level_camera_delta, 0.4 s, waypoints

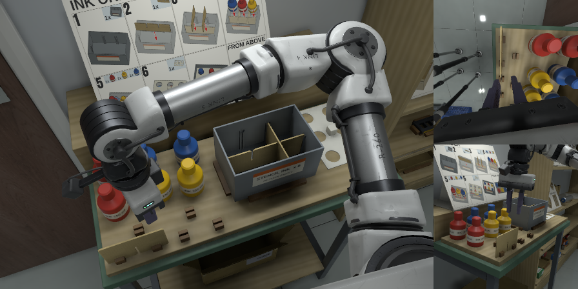R -154 564 287, 0 100 -1, -57 1 83, 24. Camera 716, -4 79 61, 100 5 0

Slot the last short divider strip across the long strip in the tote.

R448525467501528500503
